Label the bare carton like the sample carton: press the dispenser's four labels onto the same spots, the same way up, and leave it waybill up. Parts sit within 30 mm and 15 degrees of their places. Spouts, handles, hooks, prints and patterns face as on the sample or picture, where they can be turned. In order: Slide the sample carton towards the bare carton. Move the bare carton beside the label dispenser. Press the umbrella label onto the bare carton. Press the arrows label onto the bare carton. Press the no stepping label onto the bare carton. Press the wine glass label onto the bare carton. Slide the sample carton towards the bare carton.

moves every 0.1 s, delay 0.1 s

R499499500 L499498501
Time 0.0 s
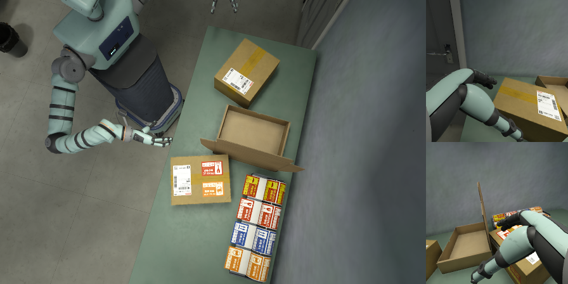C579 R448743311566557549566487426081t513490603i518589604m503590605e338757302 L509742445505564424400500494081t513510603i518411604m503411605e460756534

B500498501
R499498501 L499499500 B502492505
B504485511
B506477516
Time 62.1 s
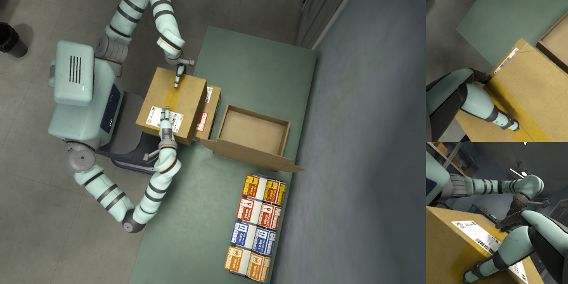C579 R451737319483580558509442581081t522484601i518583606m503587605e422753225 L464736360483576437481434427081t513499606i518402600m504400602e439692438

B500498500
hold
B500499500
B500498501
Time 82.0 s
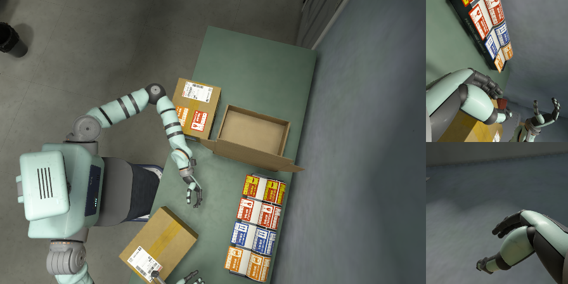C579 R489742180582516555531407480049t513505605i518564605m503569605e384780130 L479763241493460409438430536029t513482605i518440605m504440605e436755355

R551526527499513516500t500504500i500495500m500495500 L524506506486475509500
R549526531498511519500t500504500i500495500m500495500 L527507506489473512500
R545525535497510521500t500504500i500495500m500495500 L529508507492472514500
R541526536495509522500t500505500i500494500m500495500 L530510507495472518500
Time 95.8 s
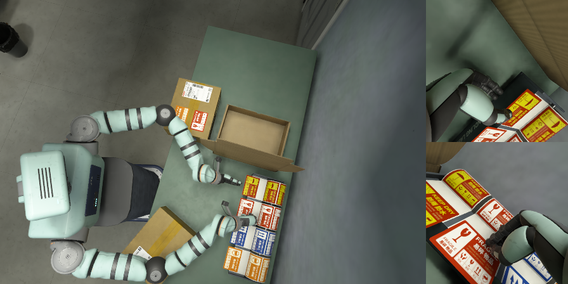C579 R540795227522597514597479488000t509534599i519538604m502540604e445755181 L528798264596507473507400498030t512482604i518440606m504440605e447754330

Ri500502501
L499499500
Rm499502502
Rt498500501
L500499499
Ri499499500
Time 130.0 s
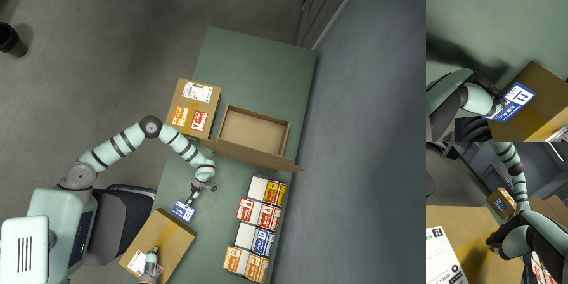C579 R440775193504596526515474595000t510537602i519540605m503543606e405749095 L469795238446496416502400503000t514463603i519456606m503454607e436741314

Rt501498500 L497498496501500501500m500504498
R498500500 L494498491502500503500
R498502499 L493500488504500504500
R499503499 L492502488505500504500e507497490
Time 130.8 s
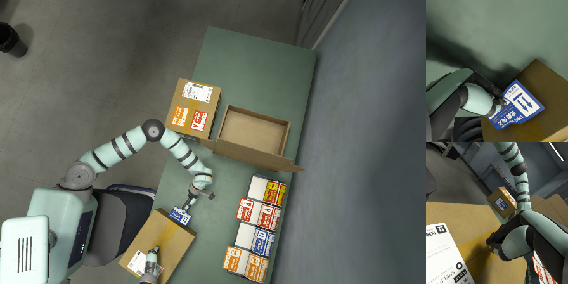C579 R440778193504596526515474595000t511536601i519540605m503542606e405750095 L465799231446502416506400494000t513463603i519456606m502454607e439741311

R499502500 L492508491505500497500
Rt501500501 L492505490505500497500
Rm500498499 L493501491505500496500
R498499500 L494497493504500496500
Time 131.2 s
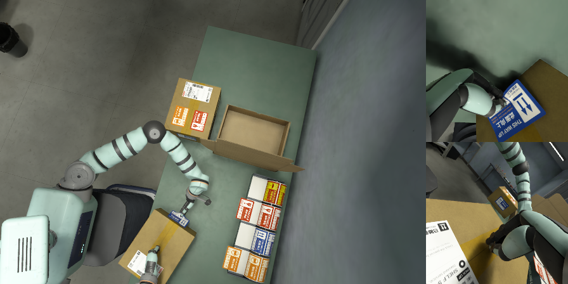C579 R440779193504596526515474595000t511536602i519540605m503542606e404751095 L462803227446511416502401486000t513463603i519456606m502454607e440741309

L497496496503500498500
R499499500
Lt502489495
hold
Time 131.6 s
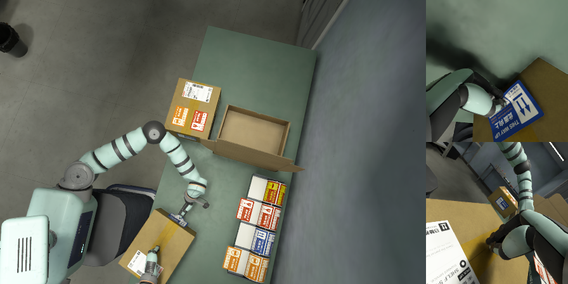C579 R440779193504596526515474595000t511537602i519541605m503542606e404752095 L462803225447515417499401483000t513463603i519456606m502454607e440739308

L498498500501500500500
L497496498507500498500
R498499500 L496494496513500496500
R498505499 L496494495513501495500
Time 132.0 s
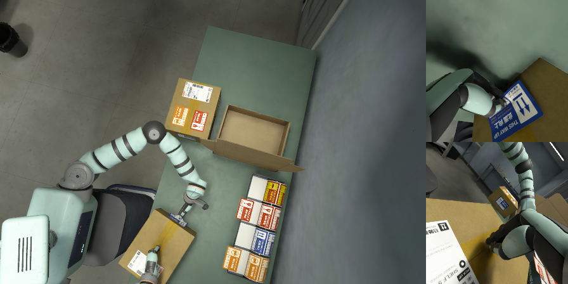C579 R440779193504596526515474595000t511537602i519541605m503542606e404752095 L461802225447522418497403476000t513463602i519456606m502454607e441737308

R499510499 L496495495510501495500
R499507500 L497496496506500497500
R499505500499500500500t501502500i499498499 L498498498
Rt502506498i498494498m501496498 L498499498
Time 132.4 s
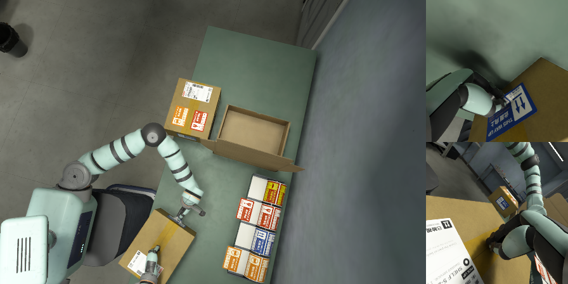C579 R439781193505596526515473595000t511537602i519541605m503542605e404753095 L460801223448535422492407464000t513463602i519456606m502454607e442730304

Rt502509497i498493497m501495498
hold
R499504500
Rt503508498i498493497
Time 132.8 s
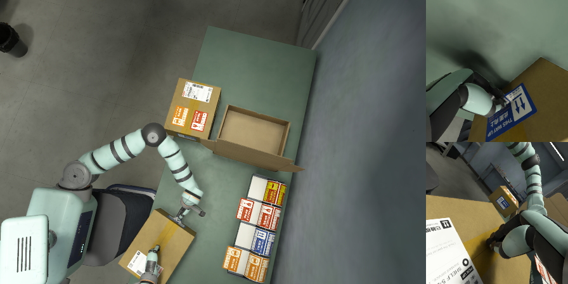C579 R440781193505596526515474595000t511539602i519539605m504541604e404753095 L460801223448535422492407464000t513463602i519456606m502454607e443730304

hold
hold
L498498498
L497499497
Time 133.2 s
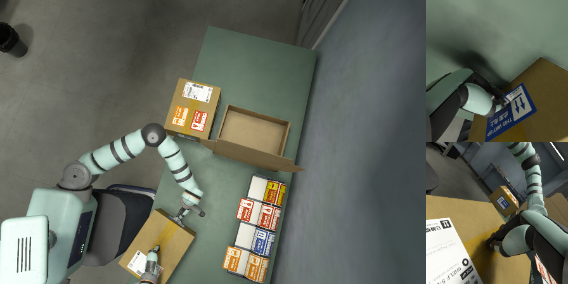C579 R440781193505596526515474595000t511540602i518540605m504542605e404753095 L460802223448535422492407464000t513463602i519456606m502454607e443730304

L497499497
hold
L497498497
hold
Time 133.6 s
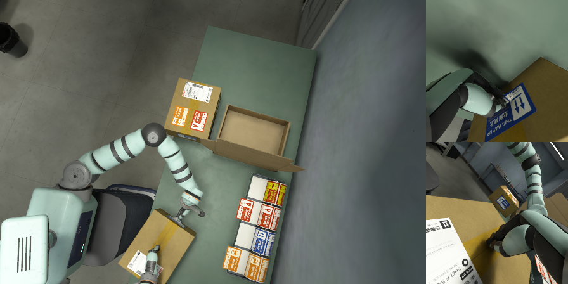C579 R440781193505597526515474595000t511540602i518540605m504541605e404753095 L460802223448535422492407464000t513463602i519456606m502453607e443730304

L497499497
hold
hold
L500499501
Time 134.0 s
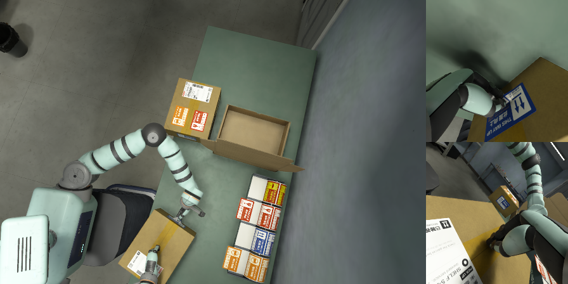C579 R440781193505597526515474595000t511539602i518540605m504541605e404753095 L460802223448535422492407464000t513463602i519456606m502453607e443730304

L502499504
L502498504
hold
L501499503500500499500
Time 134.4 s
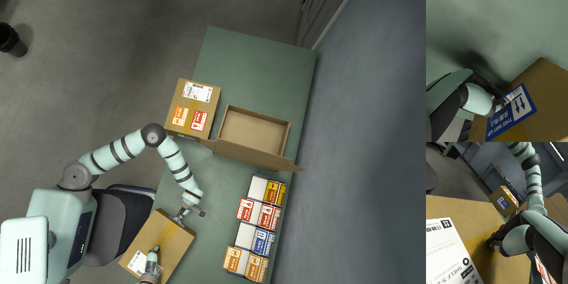C579 R439781193505596526515473595000t511540602i518540605m504542605e404753095 L460801223448535422492407464000t513463602i519456606m502453608e442730304

Rt503507497 L501499503
hold
L501499503499500501500t502492497i499506498
R500506501 L501499502497500502500t501497499i500502500m500501500
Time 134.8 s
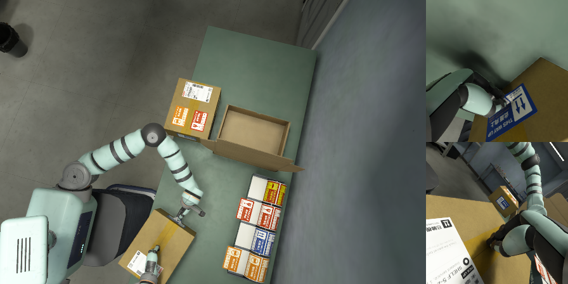C579 R440781193505596526515473595000t511540602i518540605m504542605e404753095 L460801223448535422492407464000t513463603i519456606m502454607e442730304

R500508500 L501500502494499504500t500501500i500499500m500499500
L501500502491499506500m500498500
R499507500 L500500502491499506500t500501500i500498501
L500500502491499506500t500502499i500494501m500497499
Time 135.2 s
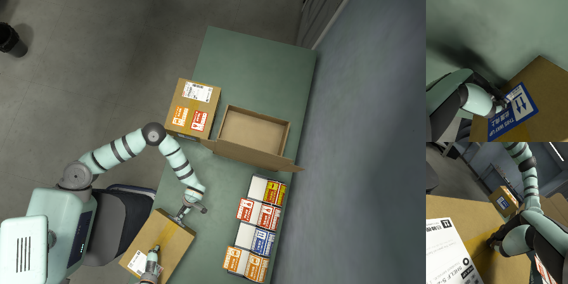C579 R440781193505596526515473595000t511540602i518540605m504542605e404753095 L460802224446523419498404473000t513466603i519456606m502452608e442734306

L501500502490499506500t500506500i500492500m500494499
L503500504490499506500t500514501i499489498m500492498
L505500508491499506500t500516502i499482498m501487498e499511502
L508500514493499505500t500511501i499483496m501488497
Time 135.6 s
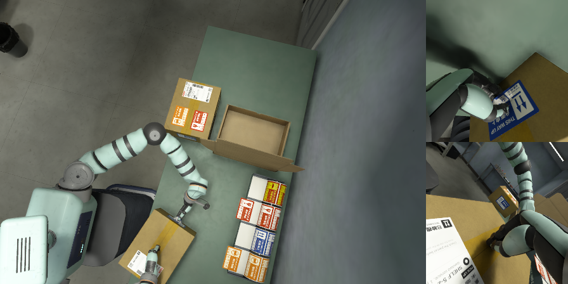C579 R440781193505596526515473595000t511540602i518540605m504543605e404753095 L460801224446506416507401488016t513474603i518446606m502444606e441741308

L512502519495499503500t500505501i498486496m502492498
L514503522497499502500m501499500
R501505502 L514503522498499501500m500503501
R501496501 L513503521498500499500i500493499m499504501
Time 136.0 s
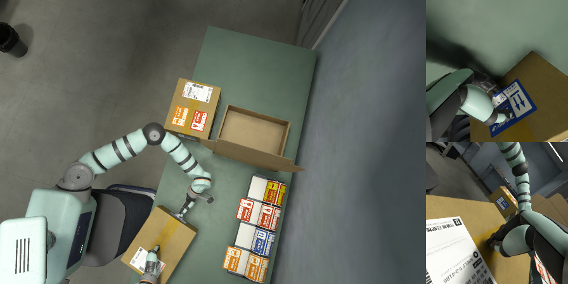C579 R439781193505596527515473595000t511540602i518539605m504545606e404754095 L463801228446497416512401496034t513482605i517437603m504435605e440744308

R500487500 L512502518498500496500i501498501m500504500
R499486501 L506500510i501506503
Li501508503m500501500
Rt503500500i499498499m500497498
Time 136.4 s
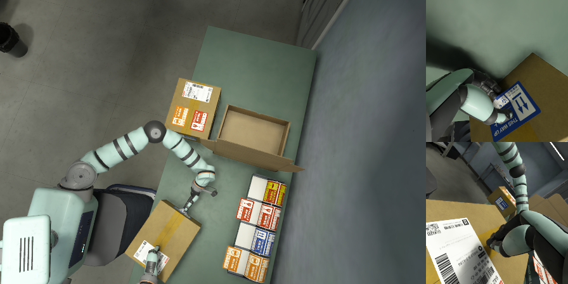C579 R440778194504597526515474595000t511540602i518539605m504543606e405751095 L467802234446496416509400498032t513482605i517435604m504440605e439744310

Rt502497501i500501500m499498499
hold
hold
Rt501499500i500499500 L499499501506500494500
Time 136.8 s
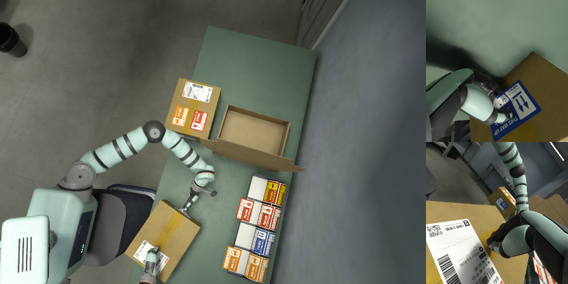C579 R440777193504597526515474595000t511538603i518541605m503543606e405750095 L467802234446497416509400498030t513482605i518439605m503440605e439744310

R499499500 L499500501512501488500
Rt501498500 L498500502515501487500
L497501503515500489500
L497501503512500491500
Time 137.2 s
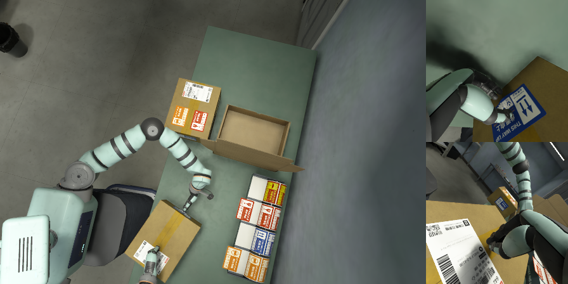C579 R440777193504597526515474595000t511537602i518541605m503542606e405750095 L467803235447520418494402480030t513482605i518439605m503440605e439738311

L497501503510500493500
L494500500506500496500
L491499495
L489499489
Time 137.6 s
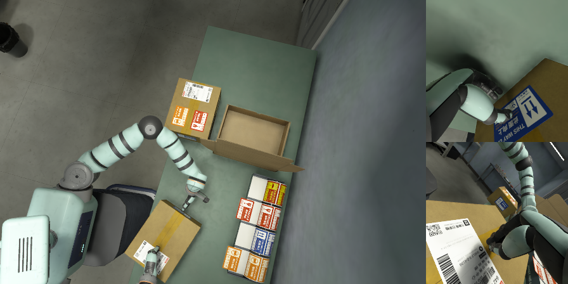C579 R440777193504597526515474595000t510537602i518541605m503542605e405750095 L466804236449534421486406469030t513482605i518439605m503440605e438733312

Ri501500500 L488499484
L486499480e506498490
L485498480t499501500
L487498483t499502500
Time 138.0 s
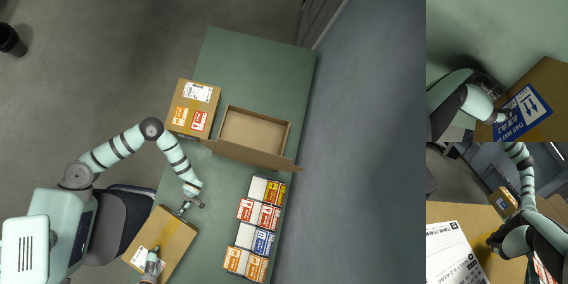C579 R440777194504597526515474595000t511537602i519540605m503542605e405750095 L460804229449534421486406469029t513481605i518439605m503440605e439732310

L491499488
L498498498
L503497507
L509495516
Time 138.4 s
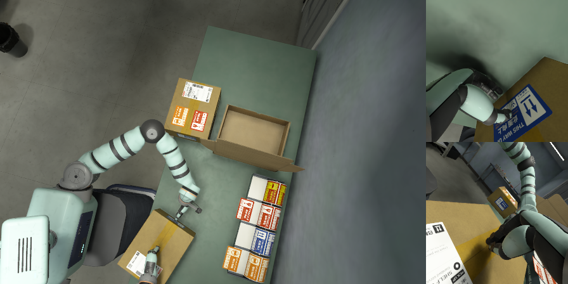C579 R440778193504597526515474595000t511537602i519540605m503542605e405750095 L458804226449534421486406469030t512482605i518439605m503440605e440732308

L513493521
L509494514t500499500
hold
Rm501498499 L499498500
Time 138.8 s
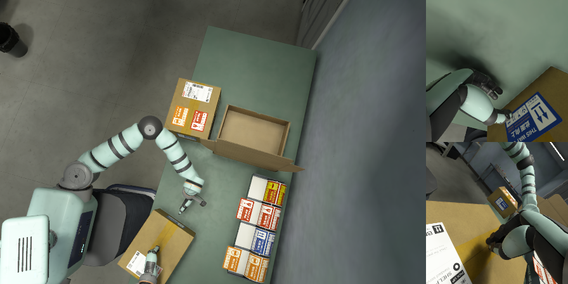C579 R440777193504597526515474595000t511537602i519540605m503542605e405750095 L463802232449534421486406469030t512482605i518439605m503440605e438731311

hold
R501497500499499500500m501499499 L500498500500501499500t500497500i500503500m500503500
R509488499494495497500t500495501i501504501m500504500 L509494498501503494500t500495500i500505500m500505500
R519479498489490493500t500486501i501514502m500512500 L520490496502505487500t500495500i500506500m500505500
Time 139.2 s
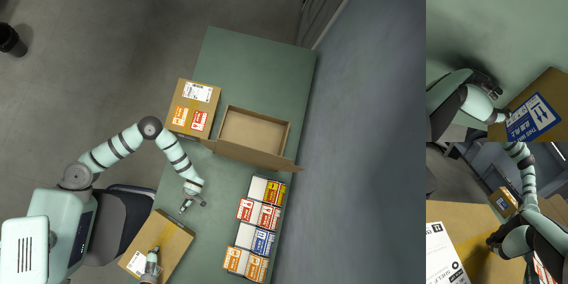C579 R441777193504597524513476596000t511536602i519540605m504542605e405750095 L463802232449535422484406469026t513480605i518441605m503441605e438731311

R528478497484485489500t500481501i500519502m500516500 L530488494502508481500t500495500i500506500m500505500
R535482496479481487500t501485501i500518501m500512500 L536487491502510476500t500496500i500506500m500505500
R537489496477480486500m500509500 L539487489502510474500t500496500i500506500m500505500
R537496496477481484500i499506498 L540488488501509474500t500496500i500506500m500505500
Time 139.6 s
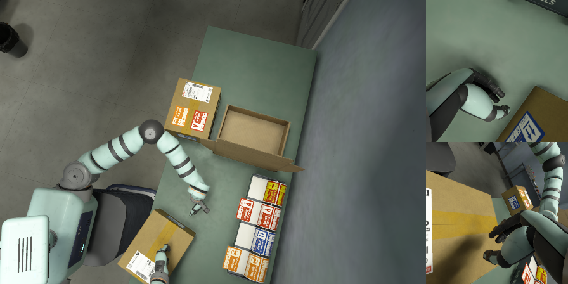C579 R455769191518598501486502599026t511519604i520558607m504557605e416740104 L478798229452553430452417470014t513474605i518448606m503448605e441727306

R538503495477482484500 L539487487501509474500t500495500i500506500m500506500e507493483
R538507495477482484500t501500500i499501499 L539486486501509474500t500495500i500506500m500506500
R538509494476482484500i499500500 L540485485501508474500t500495500i500506500m500506500
R539511494476482484500t501501501 L540484485500507474500t500495500
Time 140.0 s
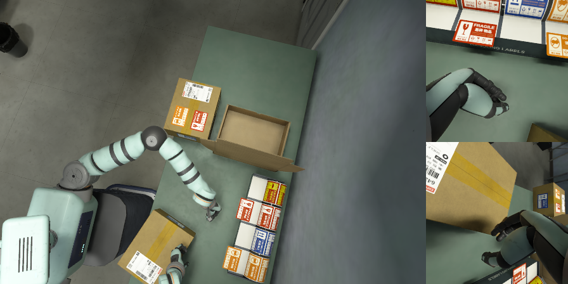C579 R473771188544587477464540584031t512517604i518561605m504561605e425733119 L497793224467570437421443478002t513469605i518455606m503455606e444724299

R539514494476482484500 L540484485499507475500t500495500
R539518493476482484500t500501500 L540485485500506475500t500496499i500503499m500502499
R537524494477481484500 L539488484500505476500t500495498m500502499
R533530495477481484500 L538491484499505477500t500496498
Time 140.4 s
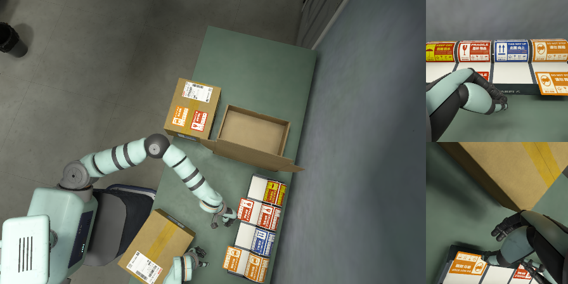C579 R492777185570563466458575552030t513518605i518561606m504561605e430735131 L516787218488579440404476487000t512466605i518458605m503458605e447725292

R527537497478482485500 L535498485499505478500t501495498
R520541499481484487500 L531504487499503481500i499503499
R511535501486488491500 L522506490499501486500t501495499
R504524502492492494500 L512505494499501491500
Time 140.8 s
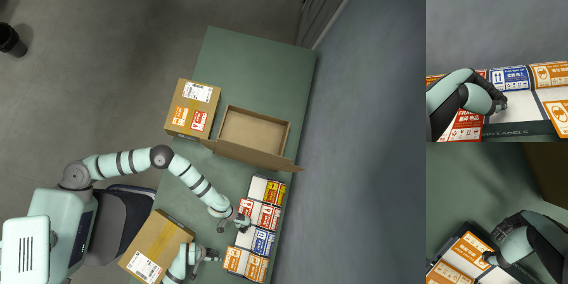C579 R504793185588538471466593516030t513518604i518561606m504561605e432745139 L532787212508580440400505494000t512466604i518459605m503459605e450732284

R500512501497496497500 L504503497
R498503500499499499500
Lt501496499i500502499
hold
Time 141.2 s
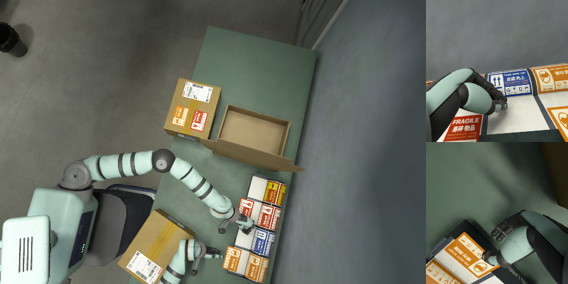C579 R505798185591533473469595509030t513518604i518561606m504561605e431750140 L535789211511579439401510494000t512466605i517458605m503459605e451735281

hold
Lt501497499i500501500
L497498500
L496498500
Lt501496498
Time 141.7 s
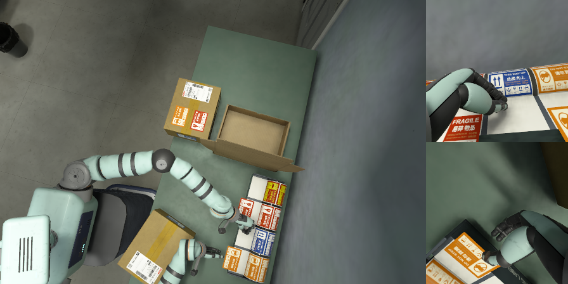C579 R505798185591533473469594509030t513518604i518561606m504561605e431750140 L535789211511579439401510494000t512466605i518459605m503459605e451735281

hold
hold
hold
R503499498500500498500t500504500i500494500m500495500
R508499496499500496500 L497499500
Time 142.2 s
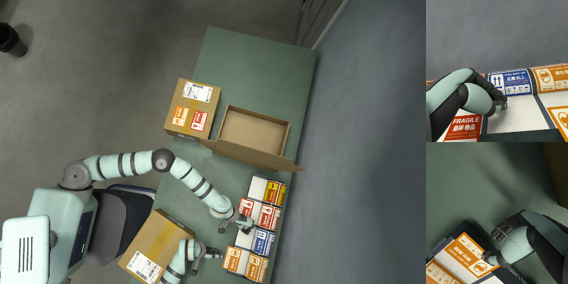C579 R505798185591533473469594509030t513518604i518561606m504561605e431750140 L534789211511579439401510494000t512466604i518458605m503459605e451735281

R511499496498500494500t500504500i500493500m500495500 L497501500
R513499495498500493500t500504500i500493500m500495500 L497502499
R511499496498500494500i500493500m500495500 L497503499
R507499497499500496500t500503500i500493499m500495500 L497504500
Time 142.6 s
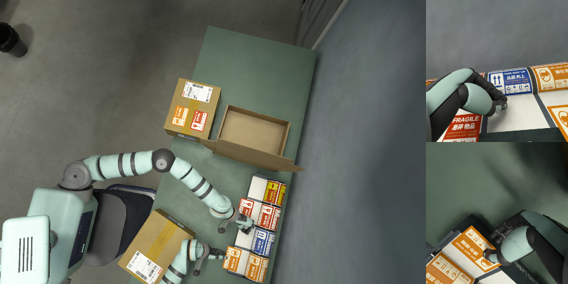C579 R511798184593525472476597507019t513523604i518553606m504555605e432751142 L534790211511579439401510494000t512466604i518458605m503459605e451736281

R503499498t500504500i500493499m500495500 L497504500
Rt500504500i500494500m500495500 L497504499
Rt500504500i500495500m500495500 L497503499
Rt500504500m500495500 L497502499
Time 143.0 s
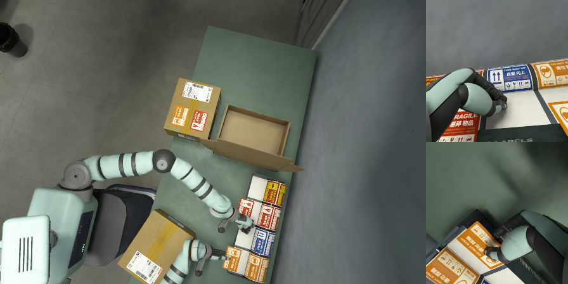C579 R513798183594521472480598506007t513527604i518545606m504549606e432751143 L534792211511579439401510494000t512466604i518458605m503459605e451738280

Rt500504500m500495499
Rt500504500m500496500 L497500500
R499496499t500501500m500499500 L497503500
R499493499t501511496i499492497m500497498 L497505500
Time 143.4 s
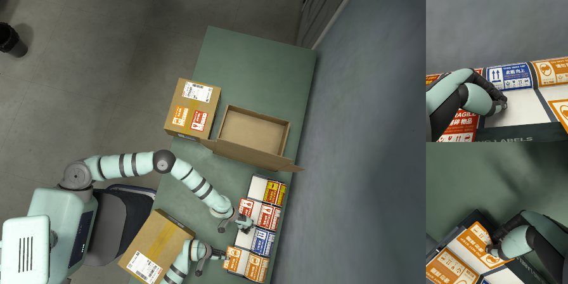C579 R513798183594521472480598506000t513531605i518542606m504543605e432751143 L534794211511579439401510494000t512466604i518458605m503459605e451738280

R500491499t502521490i498484492m500493495 L497507500
R500490499t503527485i497478488m501489493 L497510500
R500488499t503524487i497476487 L496510500
R501486500t504523487i497477488m503488493
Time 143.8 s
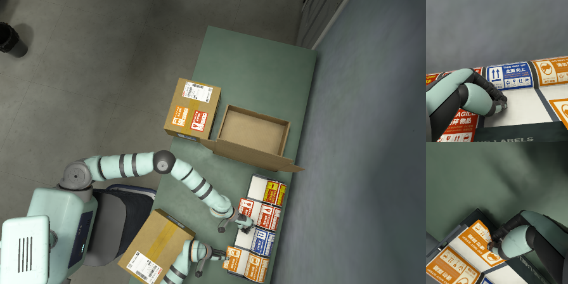C579 R513796183594522472479598507000t513536603i518545606m502546606e432751142 L535795211512578439401511494000t512466604i518458605m504460603e451740280

R502484500 Lt500496499
R502483499t503521488i497474487
R502482498
R501487499i497477489m496486494
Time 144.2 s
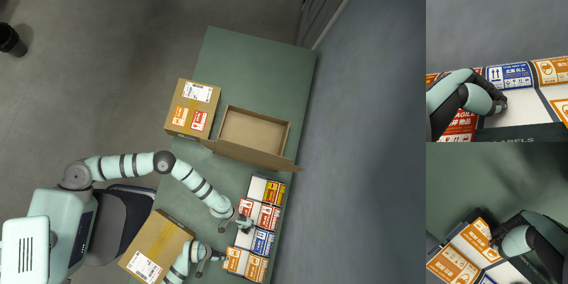C579 R514793183594522473479597507000t514540601i519546606m508549606e432749142 L535795210512578439401511494000t512466604i518458605m504461602e451740280

R501496500i498481490m496490495
hold
hold
Li500503499
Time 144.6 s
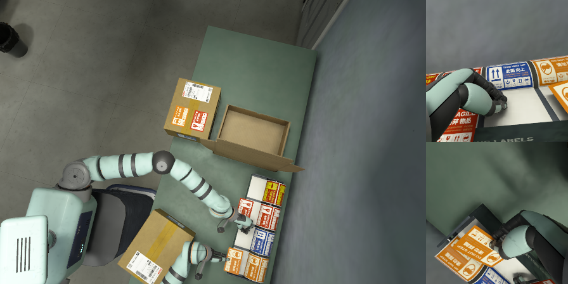C579 R514790183594521472480598506000t512540601i517544606m505547606e432747142 L534795211512578439401511494000t512466604i518458605m504460603e451740279

R499498500t505517491i498481492 L498507501
R499494500500500501500t505514493i499484493m500490495 L498497501
R501489501502500502500t504511495i499486494m500491496 L497487501
R503485505506502495500t504511495i499488495m500493496 L493480501499498501500
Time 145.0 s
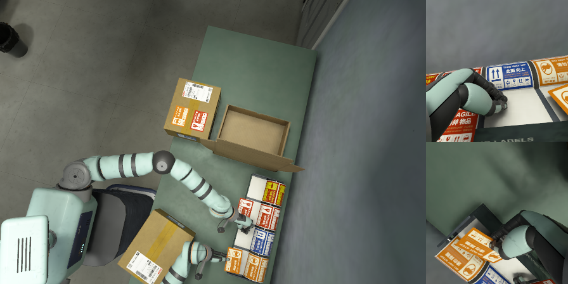C579 R514789183594522472479598506000t511538601i518543606m504547606e432747142 L534794211512579439401510494000t512466604i518458605m504460604e451739280

R504483508510505486500t504510496i501489496m500493497 L486477502498496503500t501496499
R506480508515506478500t504509496 L480476502498494506500
R510479506519505474500i498490496m500494497e498505492 L476476501498492507500
R513481501521502472500t502509496 L473477500497491508500
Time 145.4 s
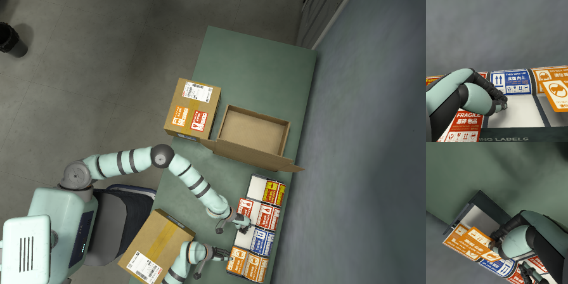C579 R517782186595509469498597522000t512537602i519543606m504546606e432747140 L530786212511578438401505488000t512466604i518458605m503459605e450732285

R515484496522498472500t502509497i498492497 L470479498497490509500
R514486491522492473500 L467482496497489509500e495478505
R510487487522487475500 L464484494497488510500e495478502
R504487485521481479500t503511496m500495498 L460485492498487511500i500502499e495481500
